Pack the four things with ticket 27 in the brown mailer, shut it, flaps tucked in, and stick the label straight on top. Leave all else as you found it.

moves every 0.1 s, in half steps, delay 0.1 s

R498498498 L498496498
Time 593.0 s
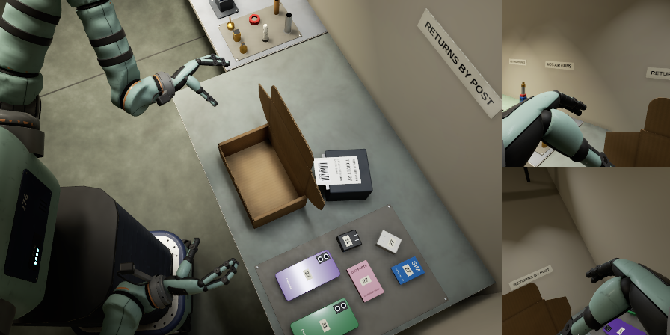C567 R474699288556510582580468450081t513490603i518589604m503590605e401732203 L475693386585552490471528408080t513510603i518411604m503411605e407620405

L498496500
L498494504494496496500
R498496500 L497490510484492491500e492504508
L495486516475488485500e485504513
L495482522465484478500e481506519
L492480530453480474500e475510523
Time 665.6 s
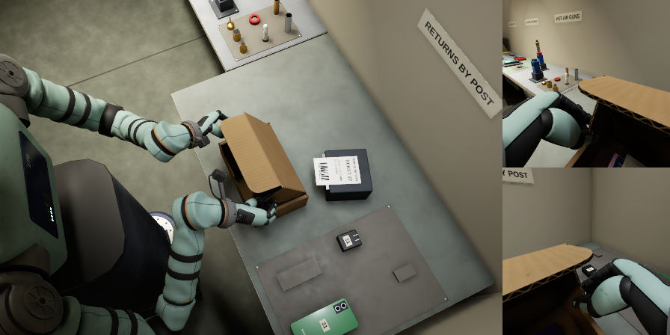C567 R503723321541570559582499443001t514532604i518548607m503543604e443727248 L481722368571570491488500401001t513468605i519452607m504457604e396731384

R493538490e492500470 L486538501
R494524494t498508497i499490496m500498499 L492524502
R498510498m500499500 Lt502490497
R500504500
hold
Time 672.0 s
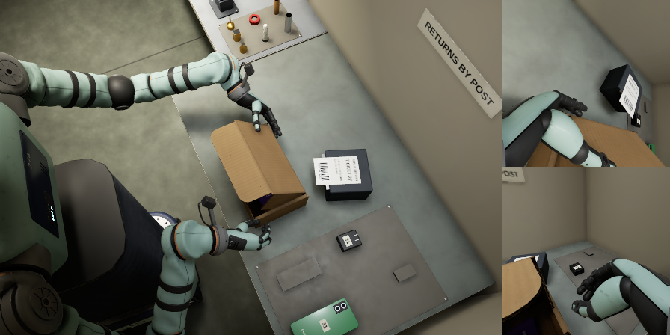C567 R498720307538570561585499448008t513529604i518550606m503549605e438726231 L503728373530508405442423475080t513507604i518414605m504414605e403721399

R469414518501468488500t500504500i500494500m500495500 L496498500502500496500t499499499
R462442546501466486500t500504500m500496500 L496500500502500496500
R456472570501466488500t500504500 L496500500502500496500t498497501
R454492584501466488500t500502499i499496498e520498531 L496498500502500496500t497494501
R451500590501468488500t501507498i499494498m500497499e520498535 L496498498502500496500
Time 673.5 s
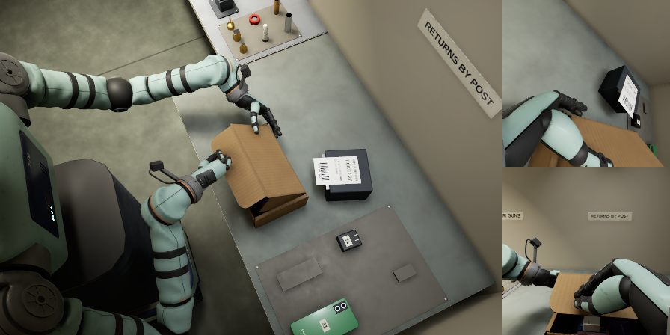C567 R473714349506563577595474514000t512534605i518542605m503540605e449721243 L503729372531510405438427473076t511503604i518414605m504414605e401722398

R522534509509500480500t501504499m500501500 Lt499499500
R524530509509500480500i500497499 Lt500499500
R516518507505500486500 Lt501500500
Lt502503500m499500500
Ri499497499 Lt502505500
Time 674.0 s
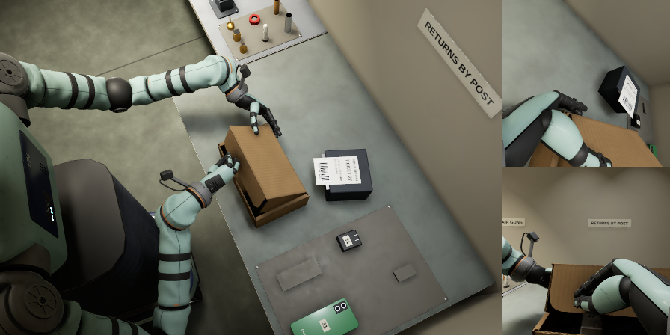C567 R478722351515557581591459512000t513534605i519542605m503539604e445724241 L503729372531509405437427473075t510502604i518414605m504414605e401722398

Ri499498499
hold
Lt501501500
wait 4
Rt500504499i501500500 Lm499500501
hold
Rt500503499i500501500
Lm499501500
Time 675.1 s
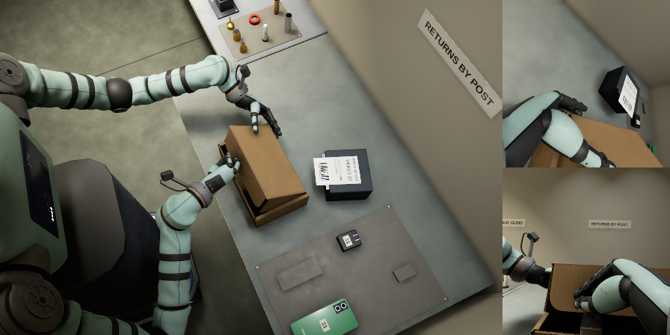C567 R478722351515557581590459512000t512533604i518541605m503539604e445724240 L503729372531509405437427473080t513508604i518414605m503413606e401722398

hold
hold
Rt500504499 Lm500501500
Rt500504498
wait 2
R500500500t501505499i500500499 L498498498502500498500i500499500m500500499
R496510498502498500500 L490502496507498486500t500499500i500501500m500502499
R492520494502496500500 L484506493511496475500m500499500
R492520492e499498488 L484508495514496469500i500499499m499502500
R492518494500498502500t500504498i500501500e501498490 L486510495516498467500t497499500i500498499
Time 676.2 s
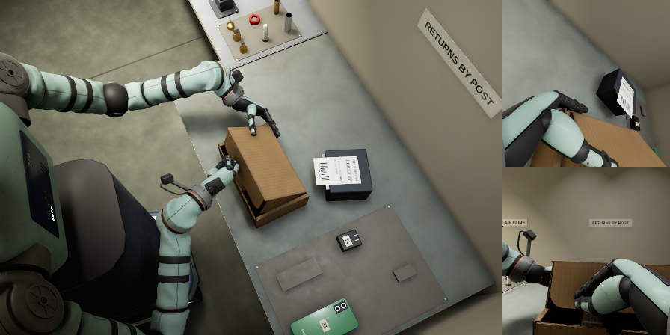C567 R477725350514556582590459513000t512533605i518540605m503539604e443725239 L501730372534511406429438467078t517507604i517418606m504413605e398726396

R492512496 L488512493518498467500i500495498
R490504496500500500500 L490514496518500467500t492499500i500497499m500501500e472516493
R484492493 L492514496516500467500t491496501m500502501e476512495
R480482491 L494516496516500467500t491491502i501500500m500503501e478512491
R480476491 L494514496516500465500t493487502i500503501m500504501e483512487
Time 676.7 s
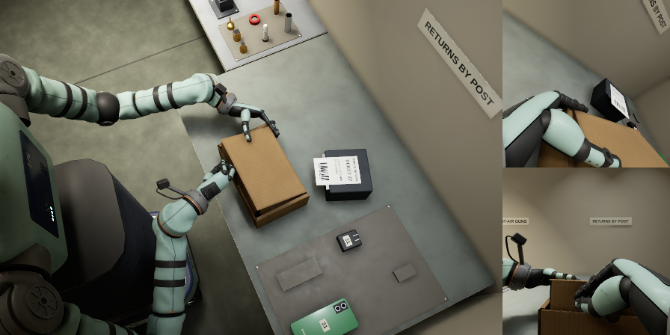C567 R474727348513556582590459514000t511534604i518540605m503540605e442726237 L499733371538513408415467460076t520505605i518417606m503416605e390731393

R484476491i501501500 L494514498514500469500m500503500e487510489
L498510498509500480500e494504494
Lm500502500e498502498
R500496500i500501500 Lt495493500i498503500
L498504498
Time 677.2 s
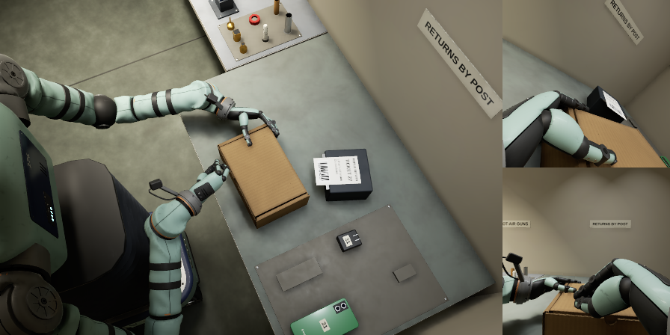C567 R471724347513556582590459514000t511534604i519540605m503541605e441726236 L499735371540514409410487458067t518498606i519418607m503419606e387733391

R502498498498498502500
R512496493494492510500 Lt495496500
R523492485487486517500 Lt495498500i499499500
R529496485483484521500 Lt494500500i499498500
R533500490483484521500 Lt494501500m500501500
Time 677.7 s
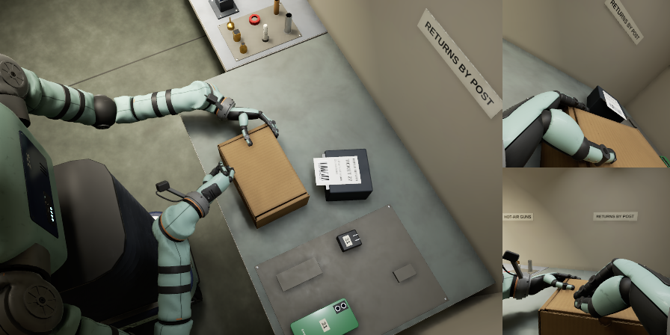C567 R475723345502562578592469523000t511534604i518540605m503541605e448720233 L499735371540514409410487458066t519497606i519419606m503419606e387733391

R534502492485484523500 Lt494501499i499498499m500500499
R534506494485484523500 Lt495501499
R532508494483482521500
R532510494483484521500 Lt495503500i499500500m500499501
R524514495489490515500 Lt494504500
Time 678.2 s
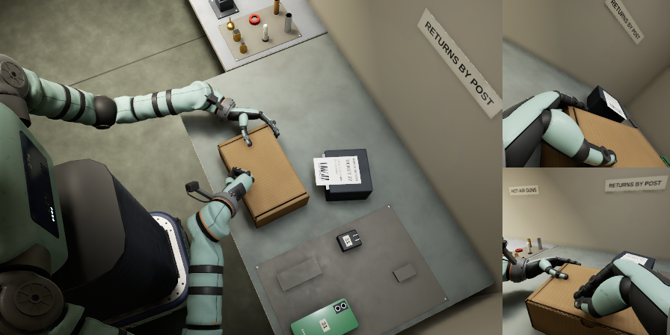C567 R483726342476571566591493541000t511534604i518540605m503541605e463700230 L499735371540514410410487458068t518499605i518417606m503419605e387733391

R512518497496496508500t500503499 Lm500499500
R502522498498498502500
R496524500e500504506
R496514500e502500504 Lt495501500i499501500
Re500502504 Lt497496499m500503500
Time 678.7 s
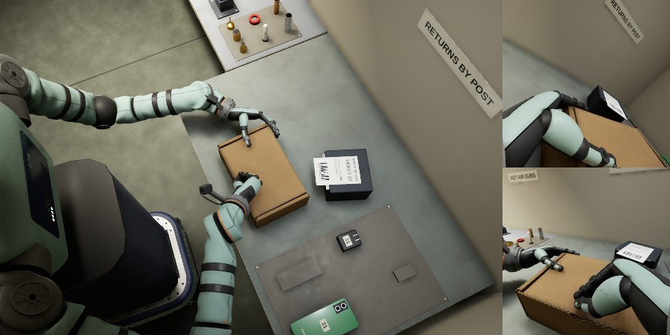C567 R486731342470572563590499544000t511534604i518540605m503540604e466694231 L499735371540514410410487458071t515501605i518418606m503417605e387733391

Lt497495499i499502500
Lm500503500
R498500500 L498496502t497497500
R496478500 L499466510t497501501i499498500m500499501
R494452500 L499434520t498508500i499494499m500495500
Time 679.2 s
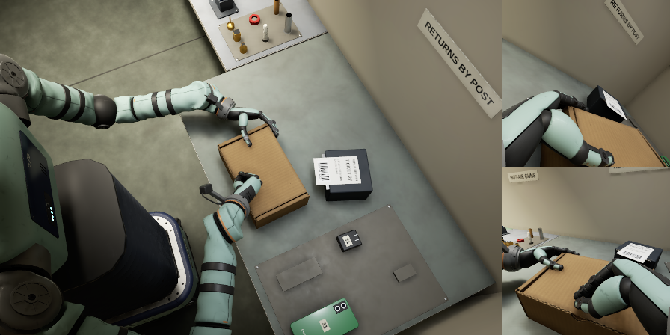C567 R486731342470572563590500544000t511534604i518540605m503540604e466694231 L499735371540514410410487458066t514498605i518419606m503419605e387733391

R494438500 L485420529t499512498i500492498m500491500
R494442498 L472422533t500510498
R494462498 L477450521
R496486500
hold
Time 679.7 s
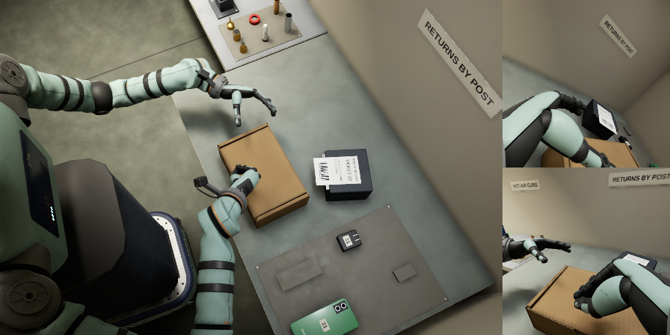C567 R485719342470572563590500544000t511534604i518540605m503541605e469687230 L495718378540514410410487458080t513510603i518411604m503411605e385730401

hold
hold
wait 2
L498496500
R498498500
hold
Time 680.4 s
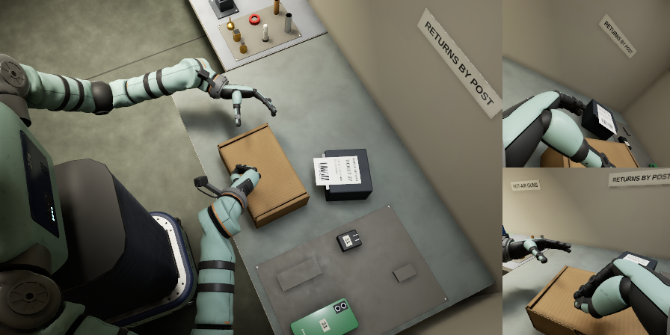C567 R485719342470572563590500544000t511534604i518540605m503541605e469687230 L496718378540514409410487458080t513511603i518411604m503411605e385730401

hold
Rt501504499 B502503496
B508512486
B516524471
B523535458
B528543449
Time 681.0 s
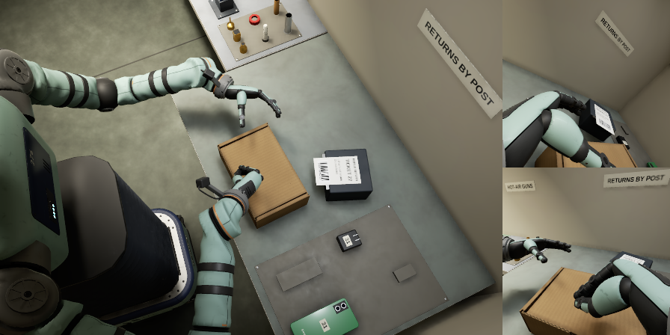C567 R488719341473572564592499540000t512534604i518541605m503541605e467687232 L500718376536514408408487462080t513511603i518411604m503411605e391729406

B531546444
B532545444
R496496494 B529541449
B523534458
L494494494 B515523472
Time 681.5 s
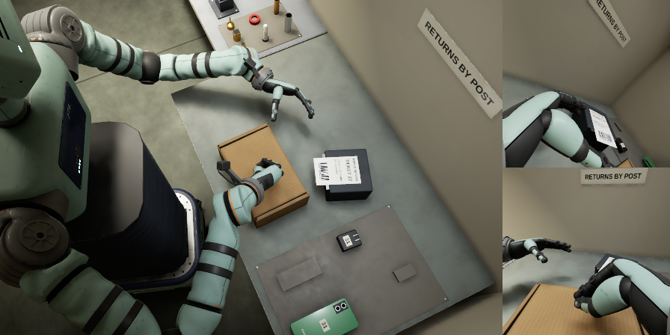C567 R502719346486572568598500520000t512534604i518541605m503541605e458687241 L521719378517513402403487481080t513511603i518411604m503411605e420729426

B507511487
hold
hold
hold
hold
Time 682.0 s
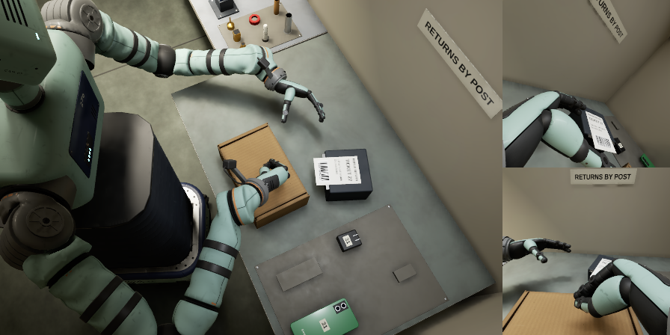C567 R504719344490572569599499515000t512534604i518541605m503541605e456687243 L525718376511514402402487487080t513511603i518411604m503411605e427730431

hold
hold
hold
R496496498500500500500
hold
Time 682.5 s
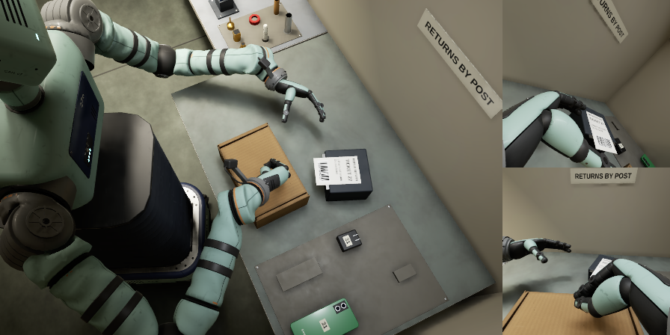C567 R505719345490572569599500515000t512534604i518541605m503541605e456687243 L526718376512514402402487487080t513511603i518411604m503411605e427730431

L498496500502500500500t500498500i500504501m500502500
R503494484 L500490502518504493500t500493501i500511501m500507500
R508490462500498500500 L500482504539510484500t500488501i500516501m500512500
R509490450500496500500 L498478504549512480500t500485501i500513500m500512500
R509490448500494500500 L498476502551514479500t500487500i500512500m500512500
